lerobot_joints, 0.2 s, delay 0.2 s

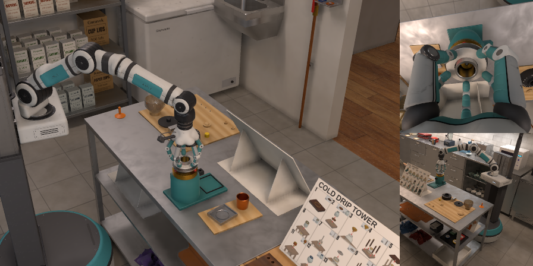R joints 45 49 61 0 70 -85, 549 -484 973, 0 0 -100, 77 64 0, 70, tips 0 -42 146, 42 -14 146, 26 36 146, -26 35 146, -42 -14 146. Torso joints 662. Base. Camera -20 -2019 2146, 32 78 -54, 93 -37 1
{"j1.pos": 44.8, "j2.pos": 49.4, "j3.pos": 60.8, "j4.pos": 0.0, "j5.pos": 69.7, "j6.pos": -84.8, "grip.pos": 44, "thumb_x.pos": 0.0, "thumb_y.pos": -41.7, "thumb_z.pos": 146.0, "index_x.pos": 42.3, "index_y.pos": -14.1, "index_z.pos": 146.3, "middle_x.pos": 25.8, "middle_y.pos": 35.7, "middle_z.pos": 146.5, "ring_x.pos": -26.0, "ring_y.pos": 35.2, "ring_z.pos": 146.3, "little_x.pos": -41.5, "little_y.pos": -14.0, "little_z.pos": 146.2, "t1.pos": 661.9, "forward.pos": 0.0, "left.pos": 0.0, "turn_left.pos": 0.0}

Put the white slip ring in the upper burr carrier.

{"j1.pos": 44.7, "j2.pos": 49.9, "j3.pos": 61.1, "j4.pos": 0.0, "j5.pos": 69.0, "j6.pos": -84.7, "grip.pos": 35, "thumb_x.pos": 0.0, "thumb_y.pos": -36.7, "thumb_z.pos": 144.7, "index_x.pos": 32.5, "index_y.pos": -10.2, "index_z.pos": 144.1, "middle_x.pos": 20.1, "middle_y.pos": 27.9, "middle_z.pos": 144.3, "ring_x.pos": -19.9, "ring_y.pos": 27.4, "ring_z.pos": 144.2, "little_x.pos": -32.6, "little_y.pos": -10.8, "little_z.pos": 144.1, "t1.pos": 662.0, "forward.pos": 0.0, "left.pos": 0.0, "turn_left.pos": 0.0}
